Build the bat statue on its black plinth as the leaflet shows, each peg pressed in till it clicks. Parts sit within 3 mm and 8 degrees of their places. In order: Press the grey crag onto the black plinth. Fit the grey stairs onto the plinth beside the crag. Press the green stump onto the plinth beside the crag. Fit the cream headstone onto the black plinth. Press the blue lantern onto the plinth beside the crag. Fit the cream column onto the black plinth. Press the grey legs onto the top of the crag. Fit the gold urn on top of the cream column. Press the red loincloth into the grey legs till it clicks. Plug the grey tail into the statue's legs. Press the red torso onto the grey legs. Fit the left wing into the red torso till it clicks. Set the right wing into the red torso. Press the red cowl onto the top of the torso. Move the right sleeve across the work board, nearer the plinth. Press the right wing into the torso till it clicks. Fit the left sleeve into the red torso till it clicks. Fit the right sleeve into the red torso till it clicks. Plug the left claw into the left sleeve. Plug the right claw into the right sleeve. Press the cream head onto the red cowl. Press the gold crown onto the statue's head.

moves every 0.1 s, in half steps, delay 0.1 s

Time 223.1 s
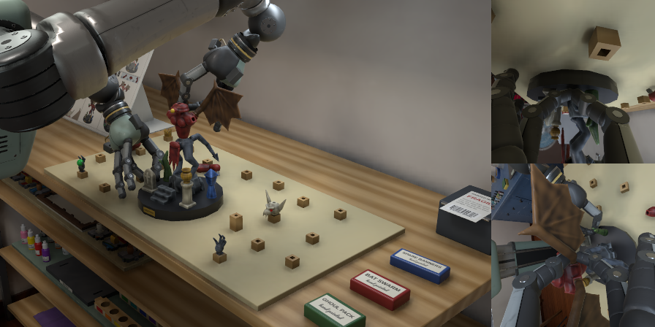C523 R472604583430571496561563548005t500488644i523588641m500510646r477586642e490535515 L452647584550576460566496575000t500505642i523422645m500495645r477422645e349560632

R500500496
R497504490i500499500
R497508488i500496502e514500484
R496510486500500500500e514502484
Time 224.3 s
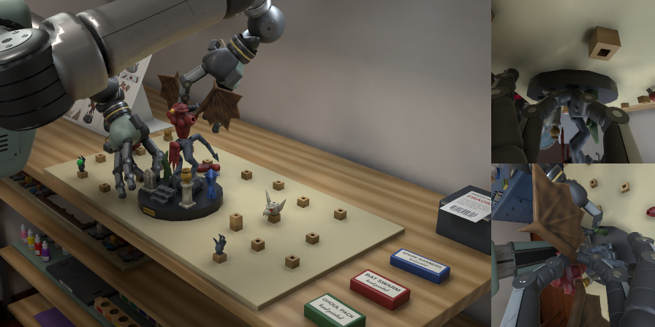C523 R472605582430571497561562548004t500488644i523578645m500510646r477585642e494536512 L452647584550576459566496575000t500505642i523422645m500495645r477422645e349560632

R500494502
R500494502
hold
hold
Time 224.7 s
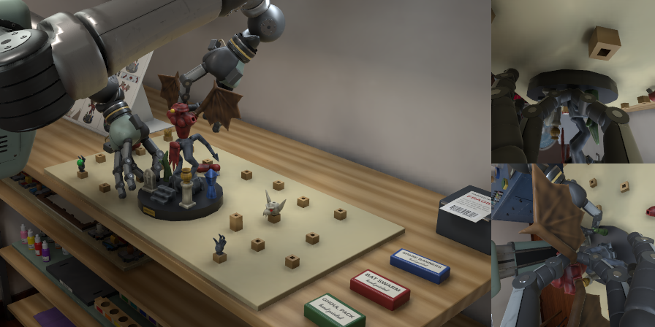C523 R472604582430571496562563548005t500488644i523578645m500510646r477585642e491535514 L452647584550576460566496575000t500505642i523422645m500495645r477422645e349560632

R500496496t500522489m500467480
R499498494t500508497m500487495 L489522493
Rt500499500m500499500 L489516495
Rm500500499 L491510495
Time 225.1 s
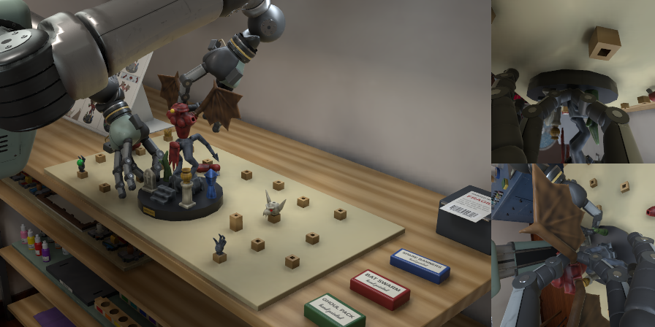C523 R472604582430571496561563548006t500487644i523578645m500511647r477585642e492535513 L451647584550577460566497575000t500505642i523422645m500495645r477422645e349560632

Rt500499499m500500499 L493506495498500504500
R500498496m500500499 L493500495
R509488495t500498500i500503499m500503500r500502499 L488488501t500475484
R520476496502498500500t500493500i500510495m500507500r500507495 L483476510500498502500t500475484m500540470
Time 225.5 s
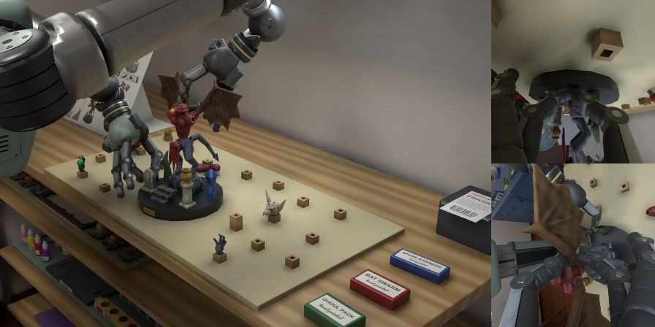C523 R472604582430571496561563548010t500485644i523578644m500513646r477585642e492535513 L450646583549577459566498575000t500505643i523422645m500494645r477422645e349559632

R517470490508492497500t500492500i500513493m500508500r500509494 L478460517500494504500
R508466481513486494500t500494500i500514492m500505500r500508494 L474452521501488508500
R501460470517478492500i500512492r500509493 L473452529500480514500
R495456460521474490500t500498500i500510493m500502500r500507494 L474458535500472516500m500539470
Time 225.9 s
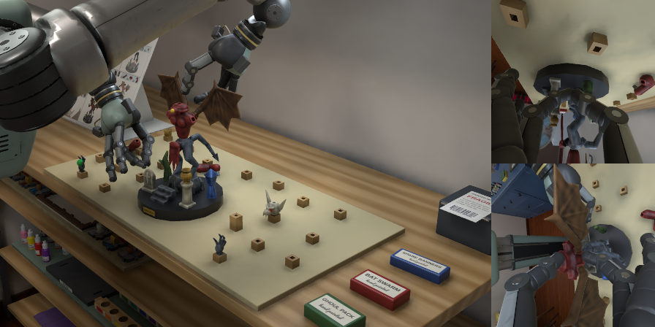C523 R476597580432574496559557557024t500479644i523592637m500520646r477594637e490529512 L445638589548579463560501580000t500505643i523422645m500494646r477422645e342556631

R493458457521472490500t500495500i500508494m500505500r500507494 L472470537500470518500t500486491i500494497m500528481r500493497e477474497
R493458455521472490500i500506495r500505496 L474476539500468518500t500505499i500486492m500503496r500486492
R493460455521472490500 L475482541502468516500t500520502i500478486m500484501r500481489
R495464456519470490500 L475486541502468516500t500520502m500481502r500486491
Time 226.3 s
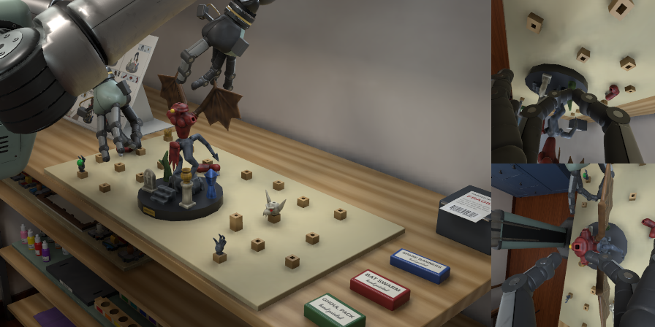C523 R474588571440580495549542576032t500475644i523601630m500524647r477602630e494519501 L439631598545585474539507592000t500508643i523414641m500494645r477414641e336551630

R497466456517470490500 L477490541502466514500i500489491r500488491
R497468456517470490500 L477492543502466514500t500508501i500495495m500492501r500492494
R497470454517468492500 L477494541502466514500t500503500i500497497
R499470454517468492500e483454462 L479496541503466512500
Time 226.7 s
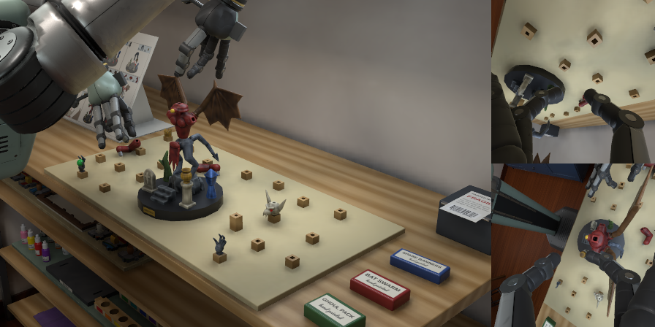C523 R474581562448585493532527591034t500474644i523602629m500525647r477602629e494510491 L434629608541590486513510599030t500525645i523401633m500477647r477398630e332549629

R503472453515468490500e480454462 L481500540503466510500
R503474453515468490500 L479502541503466510500m500501500
R503478455515468490500 L479504543505466509500
R507480455513468490500 L481506542505464507500t500499501i500496496r500498498
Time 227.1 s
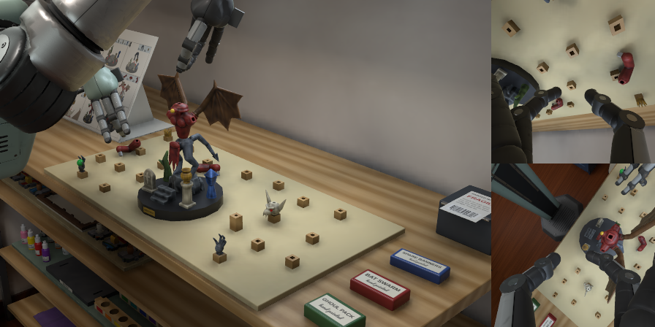C523 R474575553457590492510514599034t500474644i523602629m500525647r477602629e491501481 L429630618537593498487508599031t500525645i523400632m500477647r477399631e330548629

R509484453511466491500 L483510542505464507500e504492502
R509486453511466491500 L483514542505464506500t500499500
R513490452511466491500 L485518542505464506500
R515496454511466491500 L486522540504466504500
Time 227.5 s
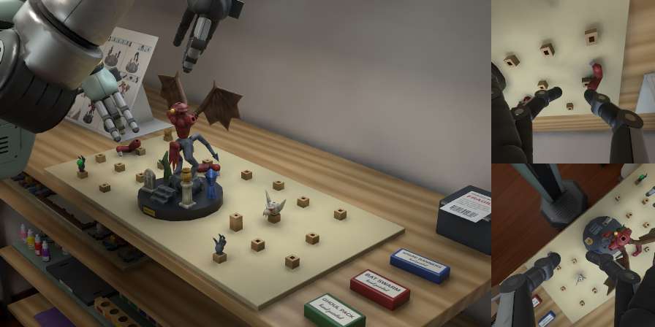C523 R477572543466593491486504599034t500474644i523602629m500525647r477602629e486494473 L425633628532594510460504592029t500524645i523400632m500477647r477399631e331547629

R519502454509466491500e497488472 L490528537506466503500
R523506453509466491500e501494474 L494534533506468503500
R525514457507466491500e507502477 L501532522506476501500
R527522457507464491500e510506479 L503526512504484500500
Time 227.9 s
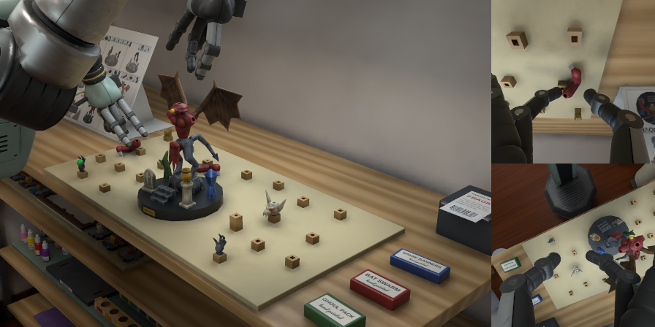C523 R481573534475596490461499592034t500474644i523602629m500525647r477602629e485491465 L424639637526594520439500579029t500524645i523400632m500477647r477399631e334549630

R531532458507464491500 L502514504502490500500
R536542460505466491500
R542558463503472492500e531528486
R546572466503482494500e543542491
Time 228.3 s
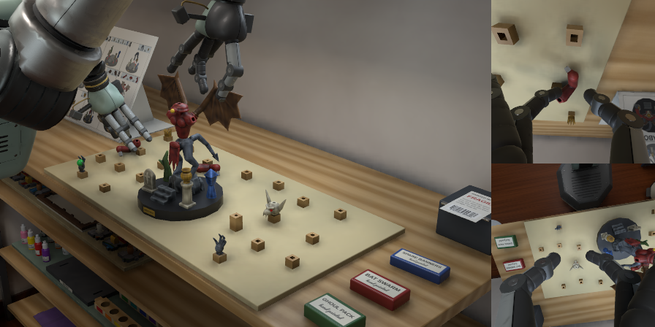C523 R489581525484598489438499578034t500474644i523602629m500525647r477602629e487492459 L424642638525594523434499575029t500524645i523400632m500477647r477399631e337550630

R547586474
R544594479500498498500e547554505 L502498498
R537596486e552564510
R531598492e552572512
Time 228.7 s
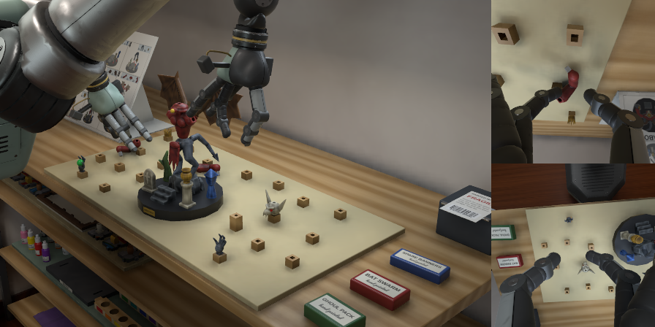C523 R499601520487598488433500575034t500474644i523602629m500525647r477602629e497503457 L424642638525594523434499575029t500524645i523400632m500477647r477399631e337550630

R526600497e546574517
R518600500e542576517
R506594501e535570520
R498588502e527560521
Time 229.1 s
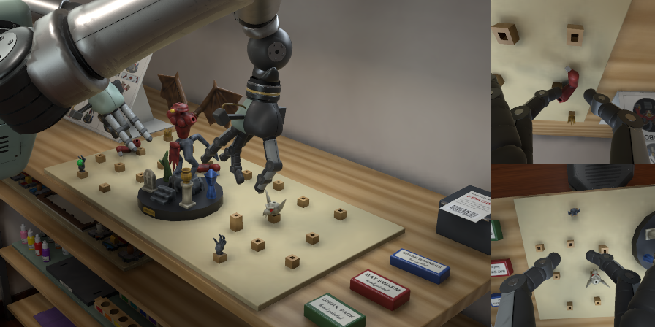C523 R504623520487598488434500575034t500474644i523602629m500525647r477602629e508519460 L424642638525594523434499575029t500524645i523400632m500477647r477399631e337550630

R494570505e520554518
R490550503e516548512
R494524501e509528505
R498506498
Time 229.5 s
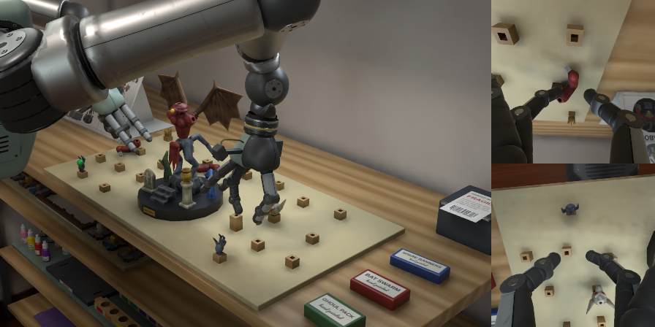C523 R503637521487598488434500575034t500474644i523602629m500525647r477602629e512531464 L424642638525594523434499575029t500524645i523400632m500477647r477399631e337550630

hold
hold
L504512502502498500500
L508526503502498502500
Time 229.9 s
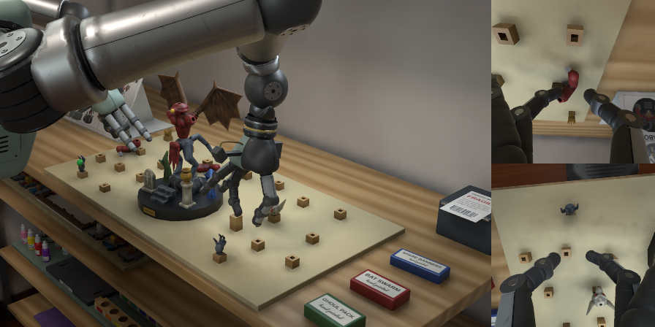C523 R503637521487598488434500575034t500474644i523602629m500525647r477602629e513532464 L424642638525594523434499575029t500524645i523400632m500477647r477399631e337550630

L508530503502498504500
L506526503502498502500
L504520504502498500500
L502514502502498500500
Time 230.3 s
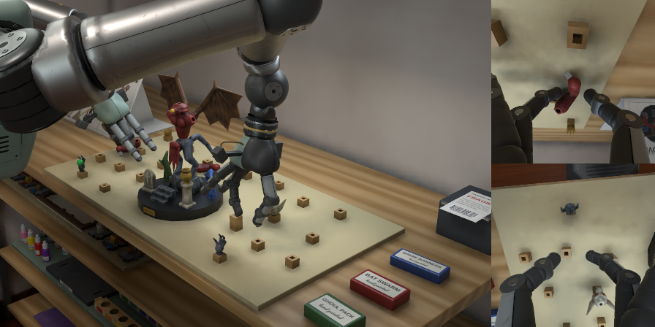C523 R504637521487598488434500575034t500474644i523602629m500525647r477602629e513532464 L426649639523594525433497574029t500524645i523400632m500477647r477399631e342552631

L502506500
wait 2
Lt500499500i500497497m500502500r500498498
Lt500495500m500505500
Lm500506500
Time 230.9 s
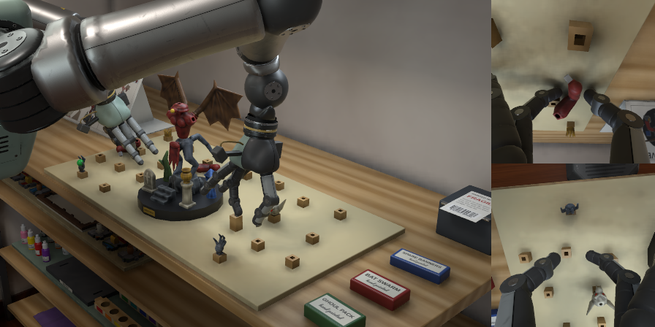C523 R504637521487598488434500575034t500474644i523602629m500525647r477602629e513532464 L427651640523594526432496573029t500524645i523400632m500478647r477399631e343553631

Lt500495500i500497497m500506500r500498498
Lt500495500m500506500
Lt500495500m500506500
Lt500495500m500506500
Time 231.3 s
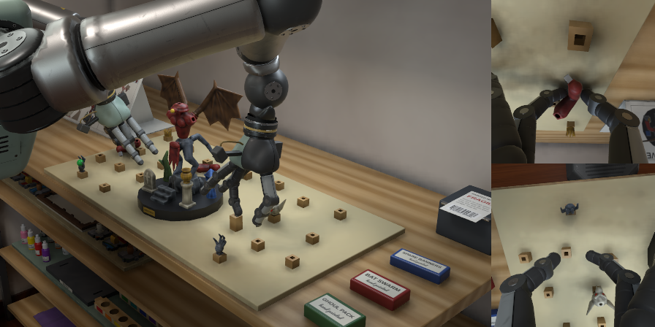C523 R504637521487598488434500575034t500474644i523602629m500525647r477602629e513532464 L427651640523594526432496573017t500519645i523401632m500484647r477400631e343553631

Lt500499500m500502499
Lt500495498i500497497m500509496r500498499
Lt500489495i500501500m500517491r500502501
Lt500485493i500504503m500523489r500505504
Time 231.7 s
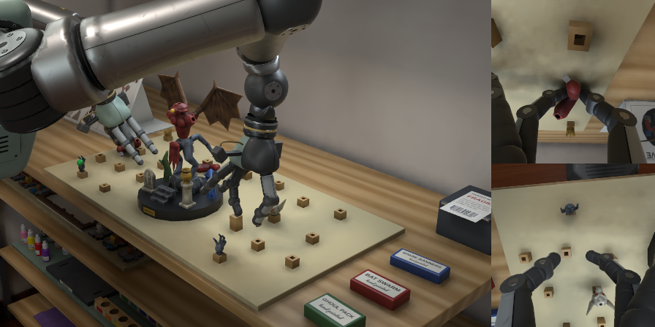C523 R504637521487598488434500575034t500474644i523602629m500525647r477602629e513532464 L427651640523594526432496573012t500517645i523402633m500487647r477400631e343553631

Li500505504m500521490r500506505
Li500504503m500521490r500506505
Lr500507505
Li500502501r500507505
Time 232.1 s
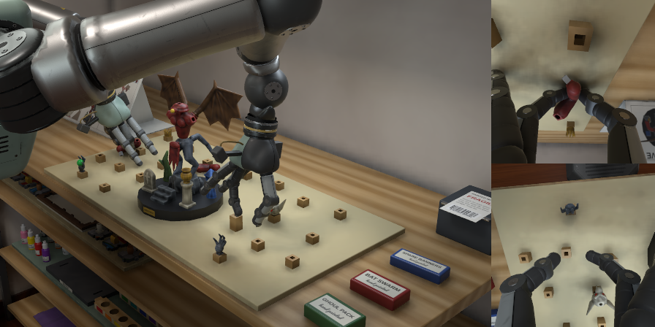C523 R504637521487598488434500575034t500474644i523602629m500525647r477602629e513532464 L427651640523594526432496573010t500515644i523409638m500488646r477405636e343553631

L498496498
L498488498i500502501r500505503
L500476498i500504502r500503502
L499464492502506502500i500505503
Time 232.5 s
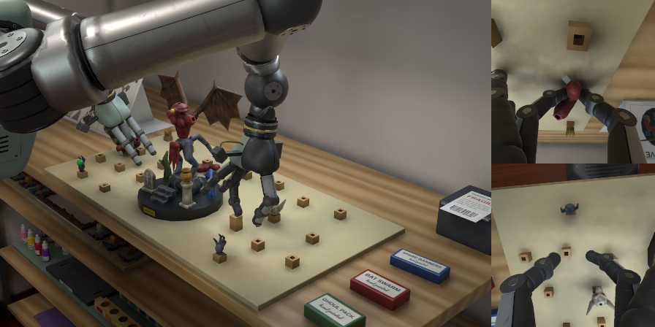C523 R504637521487598488434500575034t500474644i523602629m500525647r477602629e513532464 L427650640523594526432496573010t500515644i523411640m500488646r477412641e343553631

L498456484503512506500i500505503r500502501
L496446464505518507500i500505502r500501500e510466497
L496440446507524509500e516460496
L496438432509530511500i500502501r500502501
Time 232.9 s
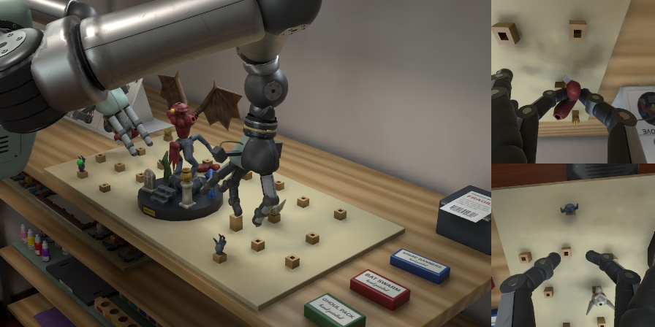C523 R503637522487598488434500575034t500474644i523602629m500525647r477602629e513532464 L426641636522594526439493579010t500515644i523417643m500488646r477415642e342548631

L501436423509532511500i500504502r500504502
L503440419509532511500e547438491
L505442419510532513500e558418483
L507446421510532513500r500503501e564418475
